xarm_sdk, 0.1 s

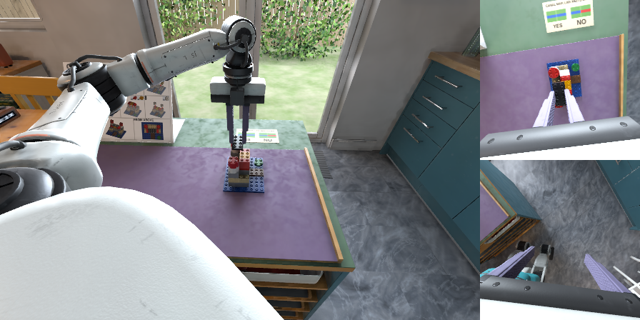R 361 -270 347, 0 0 -100, 0 -100 0, 128. L 451 431 159, -1 0 -100, 71 -70 -1, 25. Base. Head 48 41. Camera 127 63 502, 51 56 -66, 74 -67 0
right.set_servo_cartesian([360.7, -269.8, 347.0, -180.0, -0.1, 0.0])
right.set_gripper_position(850)
left.set_servo_cartesian([450.6, 430.7, 159.3, -179.5, 0.3, 45.5])
left.set_gripper_position(163)
base.move(0.0, 0.0, 0.0)
head.move(48.0, 41.0)

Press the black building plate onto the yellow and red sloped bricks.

right.set_servo_cartesian([360.5, -269.7, 347.1, -179.9, 0.0, 0.0])
left.set_servo_cartesian([465.5, 420.8, 148.6, -180.1, -0.2, 45.2])
left.set_gripper_position(0)
base.move(0.0, -0.1, 0.0)
head.move(47.9, 41.0)
